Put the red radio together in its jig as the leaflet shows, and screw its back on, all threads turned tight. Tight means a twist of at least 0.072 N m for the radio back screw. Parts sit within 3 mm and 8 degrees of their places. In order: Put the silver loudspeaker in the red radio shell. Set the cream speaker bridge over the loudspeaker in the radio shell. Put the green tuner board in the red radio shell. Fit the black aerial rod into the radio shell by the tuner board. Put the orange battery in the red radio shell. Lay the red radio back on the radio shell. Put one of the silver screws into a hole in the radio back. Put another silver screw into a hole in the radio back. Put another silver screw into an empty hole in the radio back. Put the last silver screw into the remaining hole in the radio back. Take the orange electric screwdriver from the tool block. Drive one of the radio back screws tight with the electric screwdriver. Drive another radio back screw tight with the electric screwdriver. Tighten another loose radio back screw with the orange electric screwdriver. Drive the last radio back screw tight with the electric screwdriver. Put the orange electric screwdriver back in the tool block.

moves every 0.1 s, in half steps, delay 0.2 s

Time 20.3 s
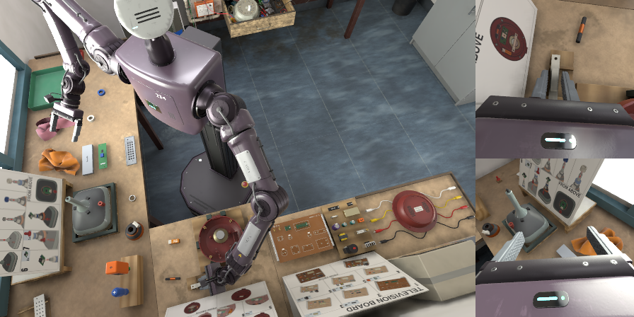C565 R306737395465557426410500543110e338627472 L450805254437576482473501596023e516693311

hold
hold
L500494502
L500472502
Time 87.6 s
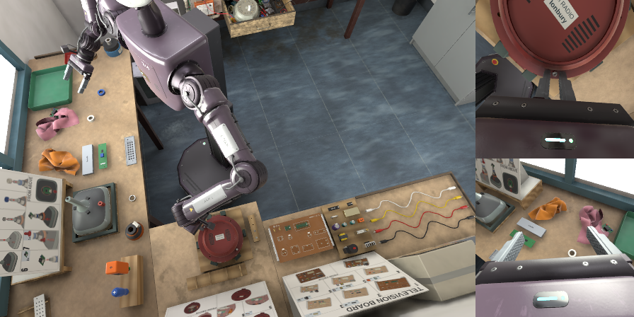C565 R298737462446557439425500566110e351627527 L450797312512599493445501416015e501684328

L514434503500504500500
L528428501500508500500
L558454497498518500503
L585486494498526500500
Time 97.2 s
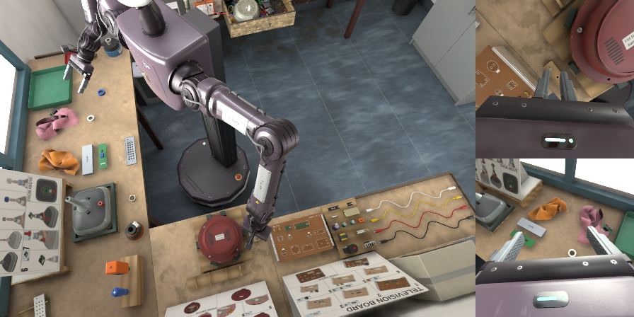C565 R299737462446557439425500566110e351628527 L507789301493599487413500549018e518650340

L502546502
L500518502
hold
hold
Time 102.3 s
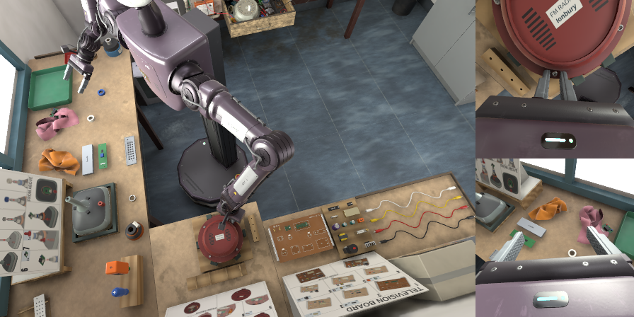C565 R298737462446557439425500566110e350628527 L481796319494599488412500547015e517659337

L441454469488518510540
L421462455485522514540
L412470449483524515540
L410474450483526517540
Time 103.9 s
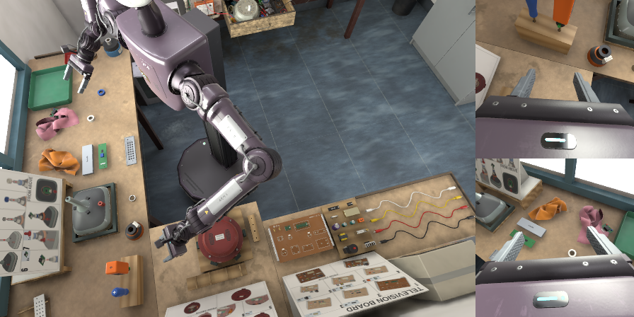C565 R298737462446557439425500566110e351627527 L413768282437574475461498592067e510673331

L418474460492522521500
L444498471493516515500
L474526489497510507500
L493522497497504504500
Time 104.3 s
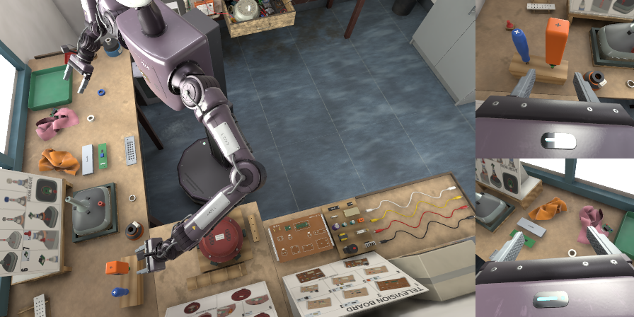C565 R298737462446557439425500566110e351627527 L394762272422560484479499598067e499682327

L500506500
hold
hold
L480514498500500498500
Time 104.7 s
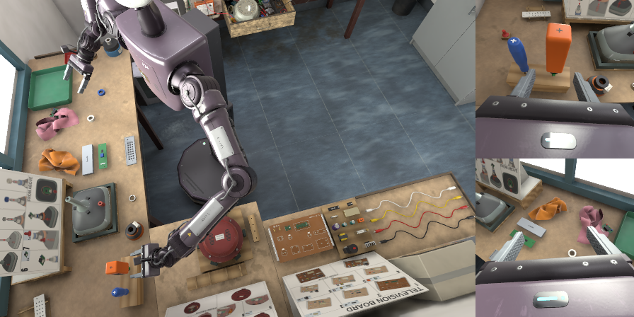C565 R298737462446557439425500566110e351627527 L390766270419557486484500599067e494687326

L456528494500502498500
L442538493
L442540493
L450538497
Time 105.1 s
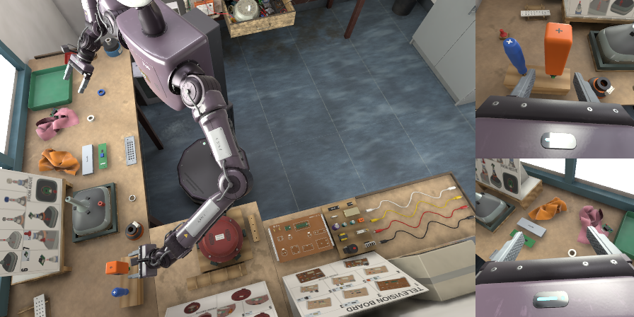C565 R299737462446557439425500566110e351627527 L385769270419558487484500599067e489690325

L460528497
L478514498
hold
hold
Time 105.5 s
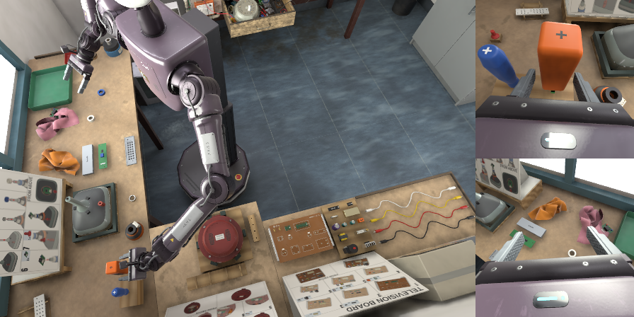C565 R298737462446557439425500566110e351627527 L374778268419558487485500599067e476697324

L504498501500500500460
L502498500500500500460
L502498502500500500460
hold
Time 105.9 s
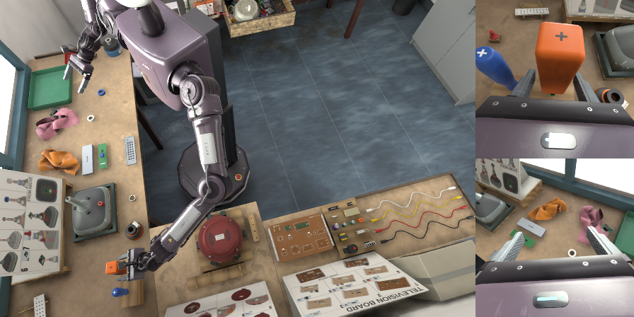C565 R298737462446557439425500566110e351627527 L373778268419558487484500599067e475698324

L502498500500500500460
L502498500500500500490
L502494500498500500490
L502474500498500500490
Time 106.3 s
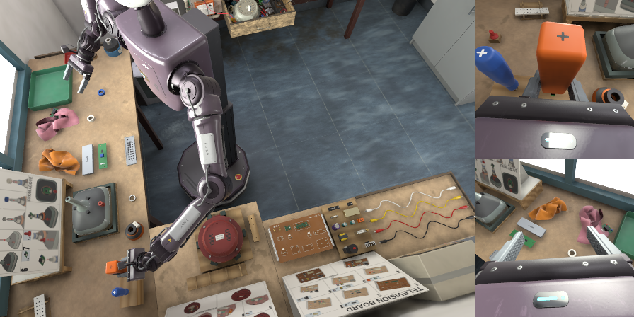C565 R298737462446557439425500566110e351627527 L373778268420558487485500599042e475698324

L500450500
L500432500
L502428502
L502428502
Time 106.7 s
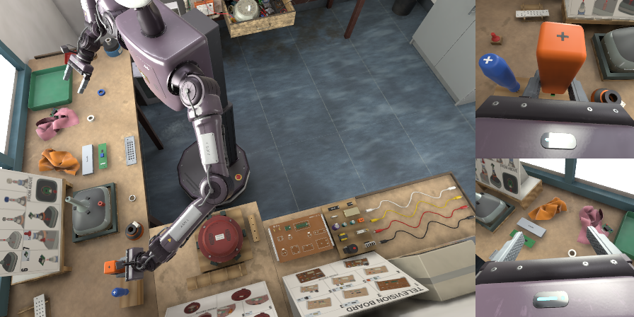C565 R298737462446557439425500566110e351627527 L373774268420559487485500599042e477695324

L506432503
L531444508502498500500
L559456511502494502500
L585476516500490502500
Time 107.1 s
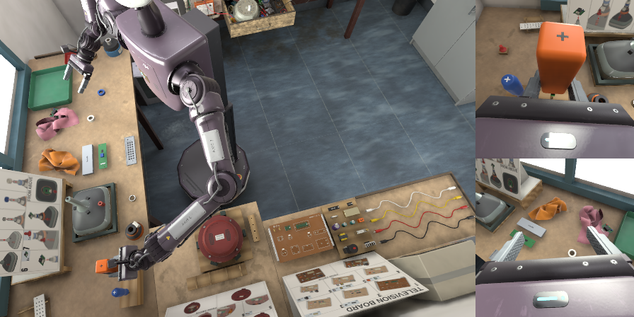C565 R298737462446557439425500566110e351627527 L373759268420558487484501599042e483689322

L598488518500488502500
L602492519500488502500
L600492519500490500500
L600496519500490500500
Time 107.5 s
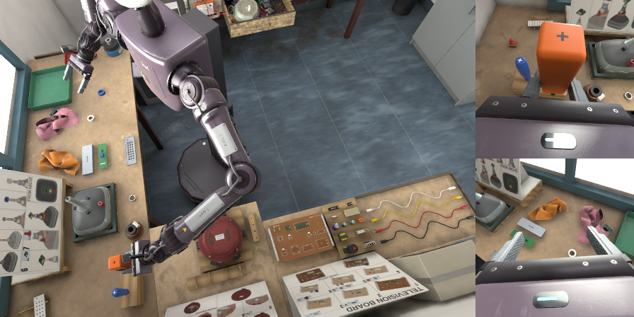C565 R298737462446557439425500566110e351627527 L390753271421558481477500597042e500680326

L600496519500488502500
L600496521500488502500
L600494519500488500500
L600494519500488500500
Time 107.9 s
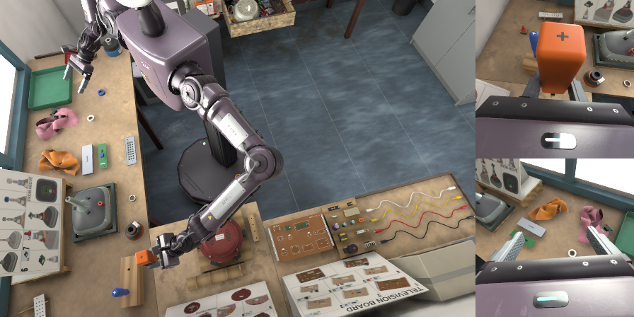C565 R298737462446557439425500566110e351627527 L412752275422558474469500595042e513667333

L600494519500488500500
L600494519500490500500
L600494519500490502500
L598500520500488502500e512470523
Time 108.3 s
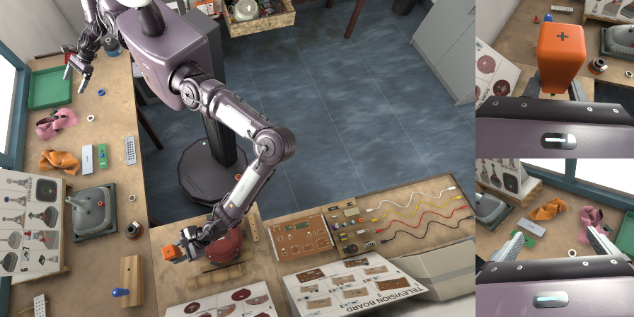C565 R299737462446557439425500566110e351627527 L434752278425558467460500592042e518653339

L588506519500488500500
L555524510
L522540504
L502530502
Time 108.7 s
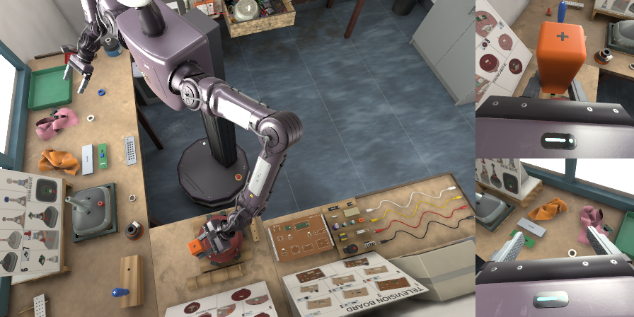C565 R299737462446557439425500566110e350627527 L455752282428557461452500588042e521646344

hold
hold
hold
hold
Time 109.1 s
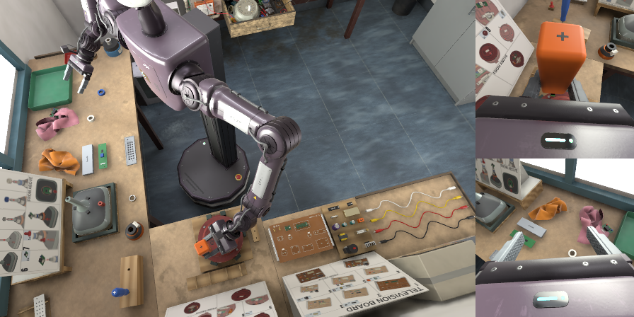C565 R298737461446557439425500566110e350628527 L457758282428558461452500588042e520650342

hold
L498510491500500502500
L497524483
L498528487
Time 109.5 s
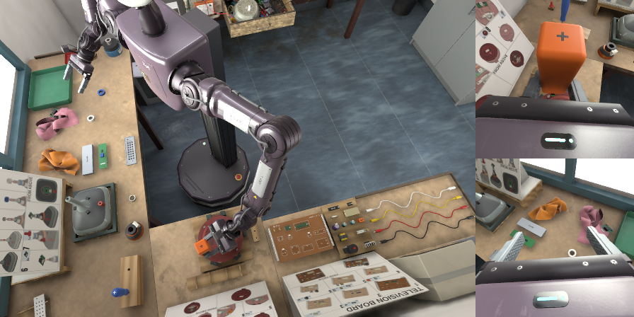C565 R299737462446557439425500566110e350627527 L458758283428558461452500588042e520650342

L501524494
L502522500
L499518504
L502516502
